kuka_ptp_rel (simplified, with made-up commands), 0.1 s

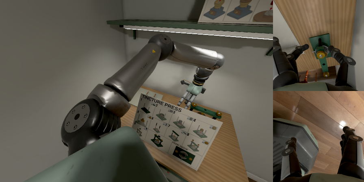R joints -22 18 -29 44 5 -15 147, 67 -351 375, 9 -12 -99, -43 -90 7, 126, tips 0 -75 145, 23 74 147, 0 74 147, -23 74 147. L joints 114 23 -130 68 -69 31 -39, 658 250 1023, 1 -1 -100, 99 13 1, 55, tips 0 37 145, 23 -102 130, 0 -35 146, -23 -98 133. Torso joints 762. Base. Head 58 41. Camera 99 70 1498, 41 64 -65, 84 -54 0

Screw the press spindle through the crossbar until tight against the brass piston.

R: PTP_REL {A1 0.04, A2 -0.01, A3 0.00, A4 -0.08, A5 -0.04, A6 0.05, A7 0.01}
L: PTP_REL {A1 0.04, A2 3.78, A3 0.56, A4 2.00, A5 -0.19, A6 -1.75, A7 2.95}
L: GRIP(55.8)
L: SET_ring({ring_x 0.0, ring_y -0.9, ring_z -1.2})
